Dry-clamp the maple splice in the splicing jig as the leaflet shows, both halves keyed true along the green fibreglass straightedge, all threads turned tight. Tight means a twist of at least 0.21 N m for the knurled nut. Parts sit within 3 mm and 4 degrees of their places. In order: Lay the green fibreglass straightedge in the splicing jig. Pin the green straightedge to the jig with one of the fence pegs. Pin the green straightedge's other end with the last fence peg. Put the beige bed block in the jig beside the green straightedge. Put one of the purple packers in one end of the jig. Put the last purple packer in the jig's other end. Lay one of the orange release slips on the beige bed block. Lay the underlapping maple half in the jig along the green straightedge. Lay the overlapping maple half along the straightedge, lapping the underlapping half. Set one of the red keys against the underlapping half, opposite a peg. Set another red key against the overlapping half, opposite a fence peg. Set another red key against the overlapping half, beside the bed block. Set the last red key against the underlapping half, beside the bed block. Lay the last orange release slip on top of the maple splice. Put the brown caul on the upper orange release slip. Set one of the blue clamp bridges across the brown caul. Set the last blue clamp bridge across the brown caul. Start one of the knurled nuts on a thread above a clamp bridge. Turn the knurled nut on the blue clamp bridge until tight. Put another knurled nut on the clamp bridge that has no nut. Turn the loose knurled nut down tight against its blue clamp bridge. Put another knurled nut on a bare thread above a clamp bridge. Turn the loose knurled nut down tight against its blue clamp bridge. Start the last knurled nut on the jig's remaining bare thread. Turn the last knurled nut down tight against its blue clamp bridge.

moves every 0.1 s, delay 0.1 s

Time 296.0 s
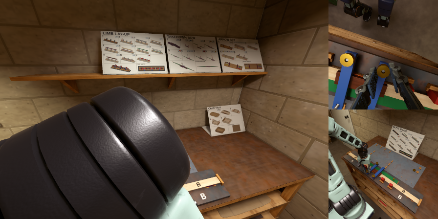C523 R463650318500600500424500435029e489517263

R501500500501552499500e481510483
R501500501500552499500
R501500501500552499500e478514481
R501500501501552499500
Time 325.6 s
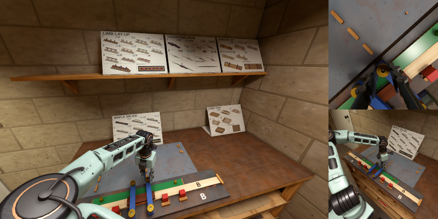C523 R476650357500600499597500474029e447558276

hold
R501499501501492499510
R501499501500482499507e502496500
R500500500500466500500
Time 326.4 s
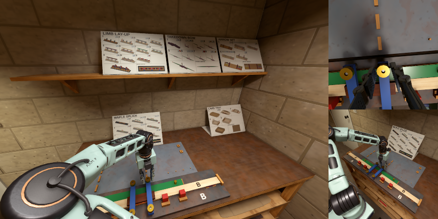C523 R476650357500600500587500549036e450552277

R501500500500446500500
R500500500500446499500
R500499500499447500500
R500499500499447500500e516482506
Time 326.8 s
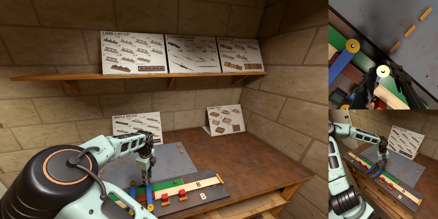C523 R476650357500600500524500597036e457543279

R500500500500447500500
R500501499500446500500
R501500500499447500500e518485507
R500500500499447500500
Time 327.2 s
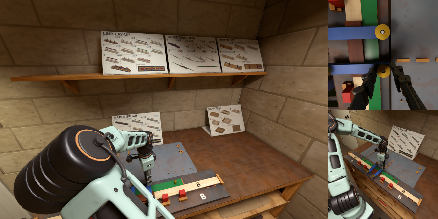C523 R476650357500600500446500584036e465535282

R499500500499447501500
R500500499500446501500e519487507
R501499500500446500500
R500500499499447500500
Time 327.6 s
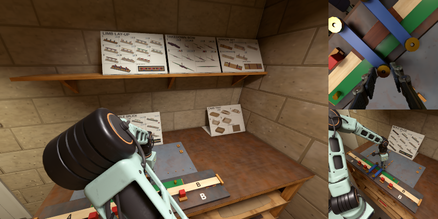C523 R476650357500600500402500519036e473529285

R499500501499447500500
R500500500500448500500e516492507
R500500499500447501500
R500500499499446501500
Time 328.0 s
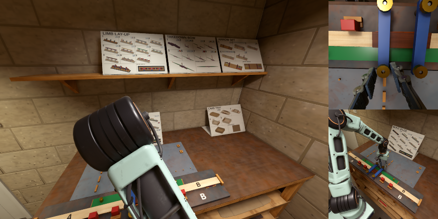C523 R476650357501600500418500442036e481525288

R500500501499446500500e514495507
R500500500500447500500
R499500499500451500500
R501499500500469500500
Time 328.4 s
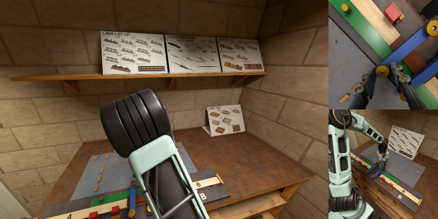C523 R476650357501600500486500401036e488523292

hold
hold
hold
R500500500500508500480
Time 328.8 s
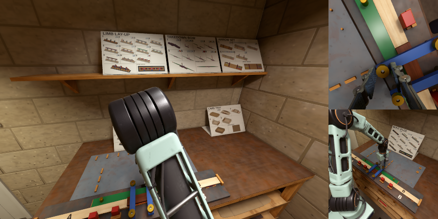C523 R476650357501600500503500400036e491522293

R500500500500518500500e493503497
R499500500500532500500
R500501499500546500500
R500501499500552500500e484505493
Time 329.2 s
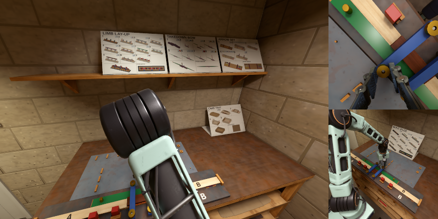C523 R476650357501600500468500405029e488522291

R500501499500553500500
R500501499500552499500
R500501499500553499500
R500500499500552499500e481509491
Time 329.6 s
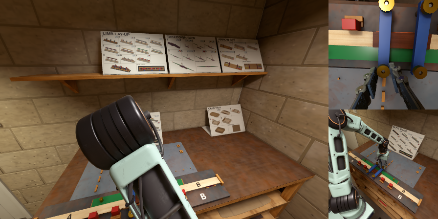C523 R476650357500600499409500458029e482525289

R500500500501552499500
R500500500501552499500
R500500500500553499500e478513491
R500500500500552499500
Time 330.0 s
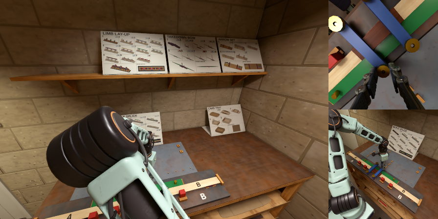C523 R476650357499600500407499536029e474529285

R501500500500552499500
R501500500500553499500e478517491
R501500500500552499500
R501500500500552499500
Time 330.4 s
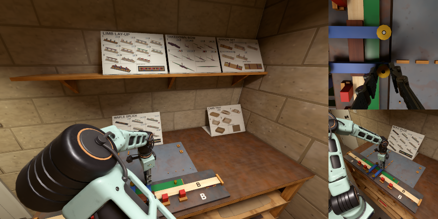C523 R476650357499600500460500592029e466535282

R501500500500552499500e480520493
R501500500500553499500
R501500500500553499500
R501500500500553499500e482521495
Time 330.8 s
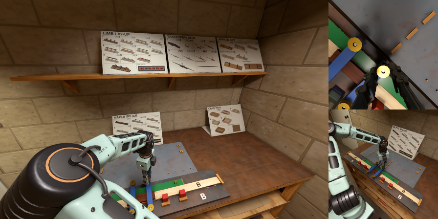C523 R476650357500600500537500593029e458543279

R501499500500553499500
R501499500500553499500
R501499500500552499500e486522496
R501499500500552499500
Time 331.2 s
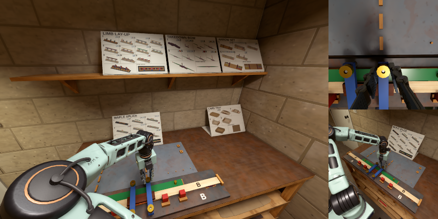C523 R476651357500600500593500538029e451551277

R500499499500549499500
R500499499500530499500
R500499499500510499500
hold
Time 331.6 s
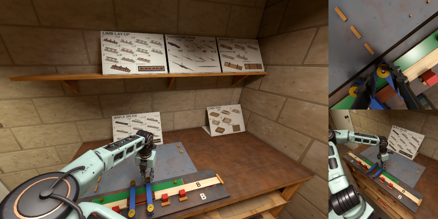C523 R476651357500600500598500482029e447558276

hold
R500499500500492499510
R500499500500482499507e502497500
R500500500500467499500
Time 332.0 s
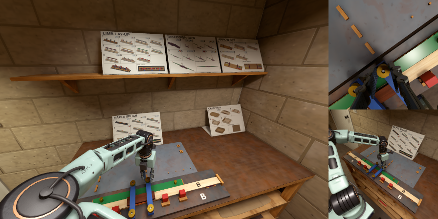C523 R476650357500600500599500490034e447557276

R500501500499452500500e509485502
R501500499499446500500
R501499500500445500500
R500500500500445500500e514480503
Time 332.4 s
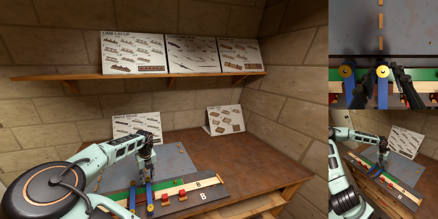C523 R476650357500600500583500556038e451551277

R500500500499445500500
R499500500499445500500e515481505
R500500500500446501500
R500500499500446501500
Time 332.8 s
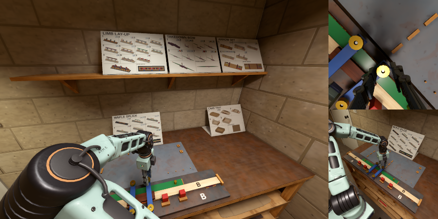C523 R476650357500600500513500599036e457543279

R500500499500445500500e518483506
R500500500500445500500
R500500500499445500500
R500499500499445500500e519486508
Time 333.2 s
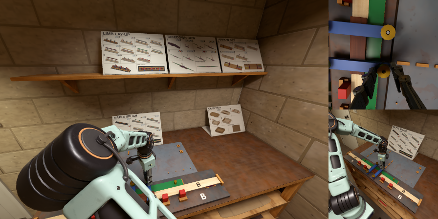C523 R476651357500600500436500576036e466535282

R500499500500446500500
R499500500500445500500
R500500500499445501500e518490508
R500500500499445501500
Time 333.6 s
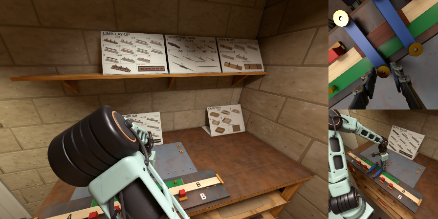C523 R476650357500600500400500504036e474529286

R500500500500446500500
R500500500500445500500
R500500500499445500500e516493508
R500500500499446500500
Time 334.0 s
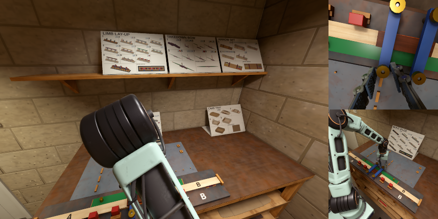C523 R476650357500600500430500429036e483524289

R500500500500445500500
R500500500500446501500e514495506
R500500500499445501500
R500500499499445500500
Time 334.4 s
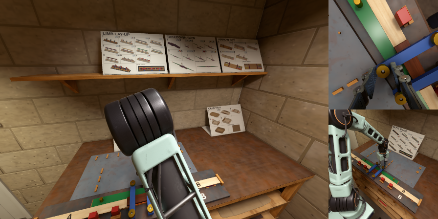C523 R476651357500600500505500400036e489522292

R500500500500449500500
R500500500500469500500
R500500500500490500500
hold
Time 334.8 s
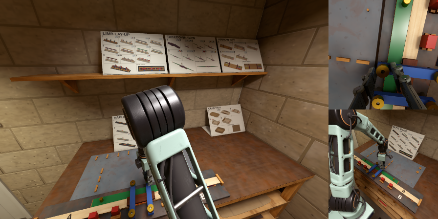C523 R476651357501600500560499420036e494521295

hold
R500500500500508500480
R500500500500518500500e493502497
R500500500500534500500
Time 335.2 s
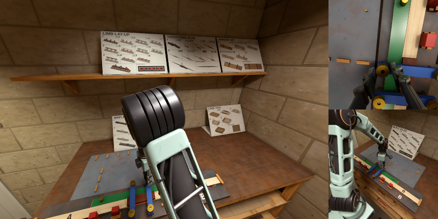C523 R476650357501600500553500415031e494521295

R501500499500548500500
R501500499500553500500
R501500499500554499500e483505492
R501500499500554499500
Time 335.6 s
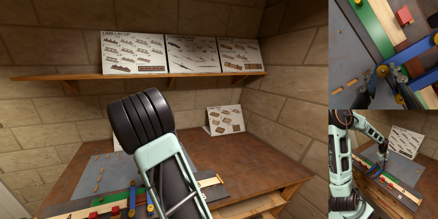C523 R476650357500600500485500401029e490522293

R501500499500555499500
R501500499500555499500e482507491
R501500498500556499500
R501500498500555499500
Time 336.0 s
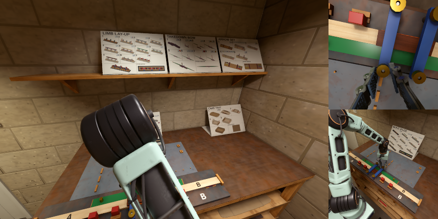C523 R476650357499600500417499445029e483525289

R501500498500554499500e479510490
R501500498500555498500
R500499498500555498500
R500499498500555499500
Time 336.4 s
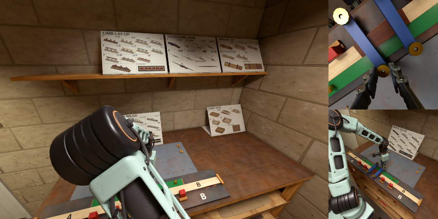C523 R476651357499600500403499524029e475528286

R500499499500555499500e477516491
R500499499500555499500
R500499499500556499500
R500499499500555499500e478520492
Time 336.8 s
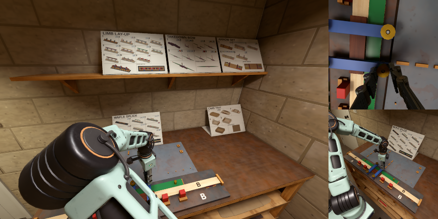C523 R476651357499600500452499588029e466534282

R500499499500554499500
R500499500500555499500
R500499500500555500500e481522494
R500499500500554500500
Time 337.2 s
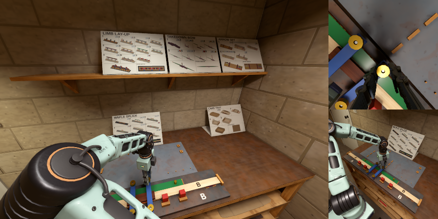C523 R476651357500600500533500594029e458542279

R500499500500551499500
R500498500500533500500
R500498500501512500500
hold
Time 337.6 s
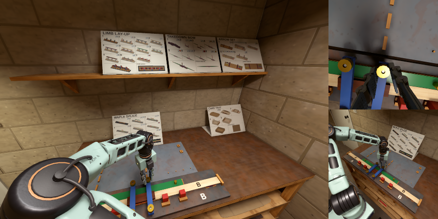C523 R476651357500600500580500560028e452550278

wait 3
R500496500
R501495500
hold
hold
R501495500500514500500
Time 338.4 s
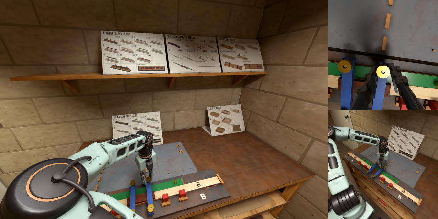C523 R476651357500600500580500560027e452550277

R501495500500526500500e492510497
R500495500500520500500
hold
hold
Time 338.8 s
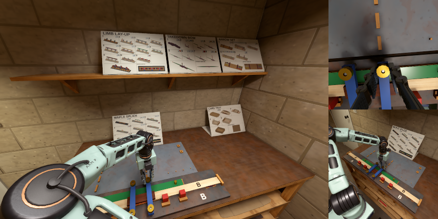C523 R476651356500600499592500540027e450553277

R500495500501503500533
hold
hold
hold
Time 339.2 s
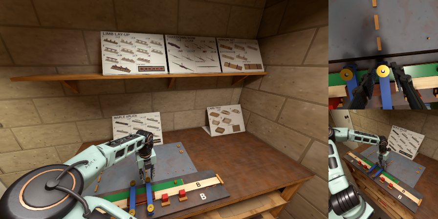C523 R476650357500600500593500538046e450553277

hold
hold
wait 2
R500498500
R500490500
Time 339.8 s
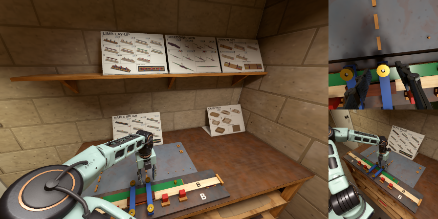C523 R476650357500600500593500537060e450553277

R500481500
R500470500
R500461500
R500456500e509486491
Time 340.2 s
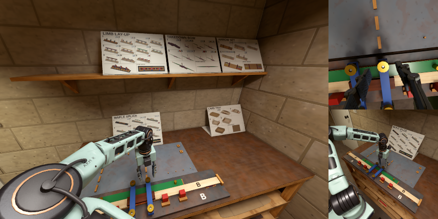C523 R476642357500600500593500537060e451549275

R500456500e509487493
R500457500e509487495
R500460500
R500468500
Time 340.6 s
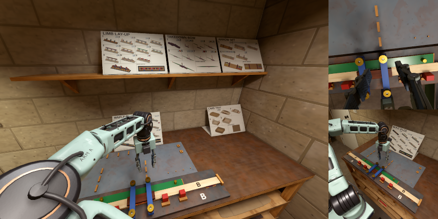C523 R476623357500600501593499537060e455543271

R500479500
R499490500
R500497500
hold
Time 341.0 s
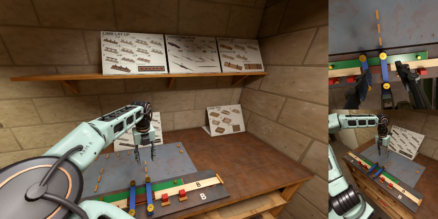C523 R476613357500600501593499537060e458540270

hold
hold
hold
R499502501
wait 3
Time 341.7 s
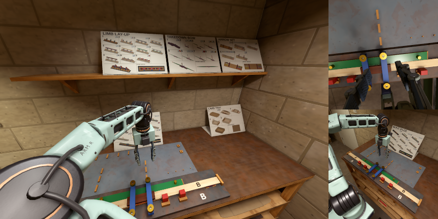C523 R476613357500600500593500537060e458540270

hold
hold
hold
hold
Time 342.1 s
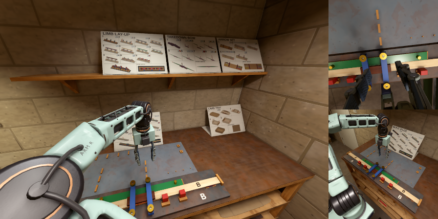C523 R476613357500600500593499537060e458540270

hold
hold
hold
hold
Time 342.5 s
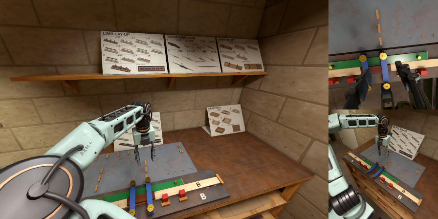C523 R476613357500600500593500537060e458540270

done
